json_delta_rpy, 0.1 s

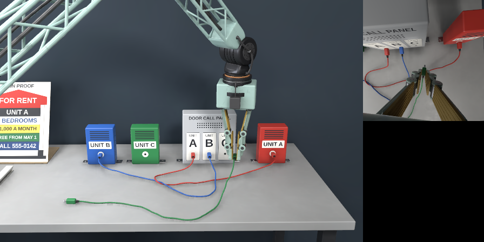R 913 -224 90, 4 1 -100, 36 -93 1, 13. Base. Camera -195 -757 584, 79 53 -30, 56 -83 0

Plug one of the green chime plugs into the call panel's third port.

{"arm": {"position": {"x": 8.0, "y": 12.5, "z": -5.4}, "rotation": {"roll": -0.2, "pitch": 0.0, "yaw": 4.0}, "grip": 0.00}}
